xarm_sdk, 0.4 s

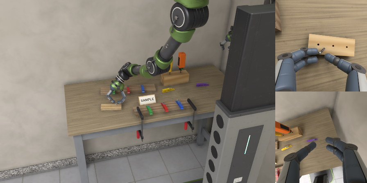R 508 -271 306, 50 -5 -87, -21 -98 -6, 25, tips 0 -22 145, 12 20 146, -12 21 146. L 504 475 17, -37 18 -91, 22 97 11, 15, tips 0 17 130, 12 -16 131, -12 -15 131. Base. Camera -956 724 1038, 82 -22 -53, -27 -96 -1
right.set_servo_cartesian([507.7, -271.3, 306.1, -176.1, -29.7, -13.8])
right.set_gripper_position(167)
right.move_thumb(0.0, -21.7, 145.3)
right.move_index(11.5, 19.9, 146.0)
right.move_middle(-11.5, 20.5, 146.3)
left.set_servo_cartesian([504.0, 475.0, 16.7, 173.4, -23.5, 169.6])
left.set_gripper_position(100)
left.move_thumb(0.0, 16.5, 129.9)
left.move_index(11.5, -15.6, 131.0)
left.move_middle(-11.5, -15.2, 130.6)
base.move(0.0, 0.0, 0.0)

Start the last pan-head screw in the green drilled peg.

right.set_servo_cartesian([507.4, -271.4, 306.2, -176.0, -29.7, -13.8])
right.set_gripper_position(168)
right.move_thumb(0.0, -21.7, 145.2)
right.move_index(11.5, 19.3, 146.0)
right.move_middle(-11.5, 20.1, 146.4)
left.set_servo_cartesian([501.8, 475.1, 15.6, 172.3, -23.4, 168.5])
left.set_gripper_position(102)
left.move_thumb(0.0, 16.5, 130.0)
left.move_index(11.5, -15.7, 131.1)
left.move_middle(-11.5, -15.5, 130.7)
